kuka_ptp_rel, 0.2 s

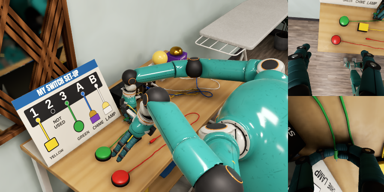R joints 106 19 -66 54 78 -85 -108, 599 64 779, 3 9 -100, -96 28 0, 4, tips 0 -12 128, 12 7 129, -12 10 130. L joints 95 142 -44 144 -61 69 -52, 327 351 1024, 39 1 -92, 1 -100 -1, 126, tips 0 75 145, 12 -74 147, -12 -74 147. Torso joints 380. Base. Camera -132 873 1725, 49 -63 -60, -79 -61 -1

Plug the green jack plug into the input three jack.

R: PTP_REL {A1 -0.05, A2 0.05, A3 -0.01, A4 0.20, A5 -0.03, A6 -0.01, A7 0.14}
R: GRIP(0.0)
